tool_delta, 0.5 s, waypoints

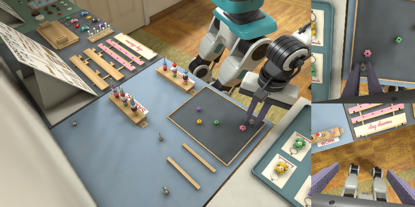R 35 303 824, 0 100 0, -30 0 95, 128. L 262 548 367, 0 100 0, -84 0 54, 16. Base. Camera 565, -6 77 64, 100 8 0

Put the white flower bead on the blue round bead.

L486578451500500517494
